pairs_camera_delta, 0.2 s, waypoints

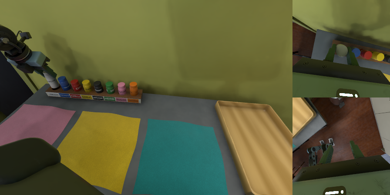R 489 257 111, 0 73 68, 88 33 -35, 54. L -422 -100 572, 5 38 92, 99 7 -9, 33. Base. Head 29 43. Camera 423, 0 -73 -68

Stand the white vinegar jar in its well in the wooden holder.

R: position x=+0 y=+0 z=+0 | L: position x=+0 y=+4 z=+3 rotation rx=+0.1 ry=+0.0 rz=+0.0 grip=-6 | base forward=+0 left=+0 turn_left=+0.0
